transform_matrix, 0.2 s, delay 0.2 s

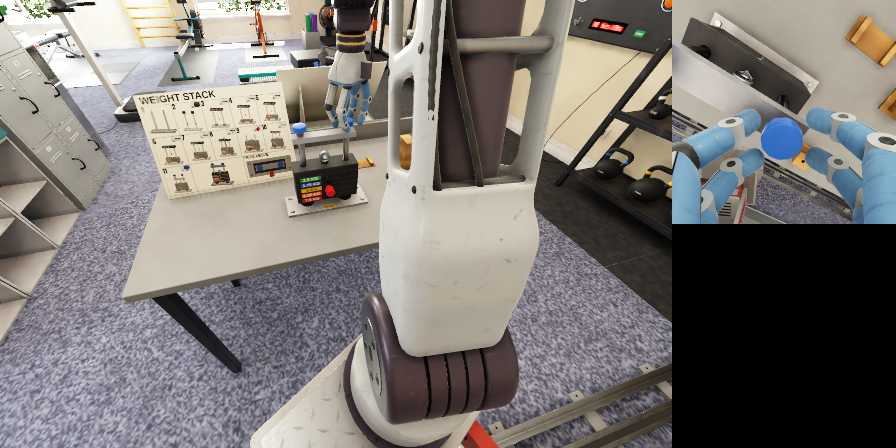R 747 -290 1053, 0 1 -100, 16 -99 0, 35, tips 18 -25 147, 18 25 147, -18 25 147, -18 -25 147. Base. Head -41 46. Camera 292 138 1329, 53 -45 -72, -65 -76 0
matrix: 0.988 0.156 0.001 0.747 0.156 -0.988 0.005 -0.290 0.002 -0.005 -1.000 1.053; gripper: 0.035; thumb: 0.018 -0.025 0.147; index: 0.018 0.025 0.147; middle: -0.018 0.025 0.147; ring: -0.018 -0.025 0.147
base: 0.000 0.000 0.000
head: -0.707 0.804

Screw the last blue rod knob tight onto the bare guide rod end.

matrix: 0.990 0.138 -0.011 0.745 0.139 -0.990 0.004 -0.287 -0.010 -0.006 -1.000 1.091; gripper: 0.053; thumb: 0.018 -0.036 0.147; index: 0.018 0.036 0.147; middle: -0.018 0.036 0.147; ring: -0.018 -0.035 0.147
